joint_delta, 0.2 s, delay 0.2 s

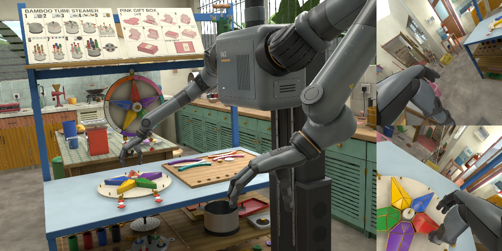R joints -30 67 2 79 84 -24 -13, 329 -688 914, 0 0 -100, 96 -28 0, 55, tips 17 11 123, 27 82 125, 6 82 124, -13 40 67. L joints 48 134 -97 134 -159 -17 -123, 300 368 1083, 18 -10 -98, -86 47 -20, 96, tips 17 13 122, 29 -106 123, 6 -107 125, -18 -107 121. Torso joints 852. Base. Camera 698 952 1381, -38 -91 -18, -92 40 -7

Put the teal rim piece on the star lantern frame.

R490507508511500497509500t500500500i500501500m500500500r500500500
